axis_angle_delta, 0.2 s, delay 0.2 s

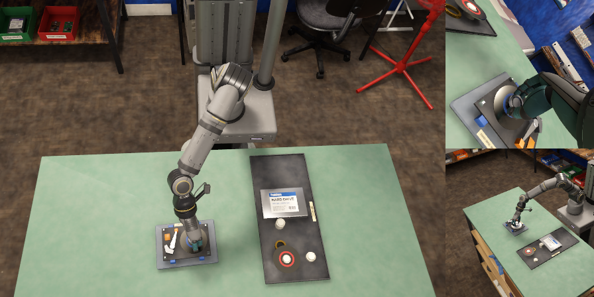R 563 -122 52, 2 -3 -100, 97 25 2, 26, tips 12 19 105, 18 56 106, 4 58 105. Base. Camera 899 -90 1190, -50 5 -87, 5 100 3

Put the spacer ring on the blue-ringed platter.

position: 0.0 0.0 -0.4; rotation: -0.03 1.00 -0.01 0.2; gripper: 2.8; thumb: 0.0 -0.2 0.0; index: 0.0 0.1 0.0; middle: 0.0 0.2 0.0
base: 0.0 0.0 0.0
